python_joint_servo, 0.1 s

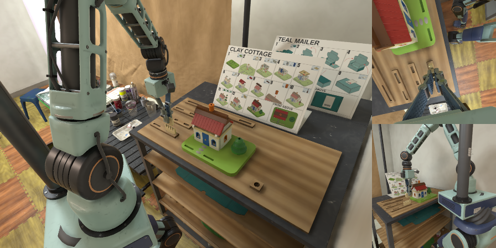R joints -35 20 15 118 -8 43 124, 307 314 117, 0 1 -100, -93 -36 -1, 6. Torso joints 308. Base. Camera 113 -353 598, 30 74 -61, 89 -45 -11
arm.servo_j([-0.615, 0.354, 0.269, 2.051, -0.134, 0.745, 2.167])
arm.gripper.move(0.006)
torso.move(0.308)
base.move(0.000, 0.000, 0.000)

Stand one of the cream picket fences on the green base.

arm.servo_j([-0.527, 0.297, 0.251, 2.133, -0.113, 0.723, 2.053])
arm.gripper.move(0.000)
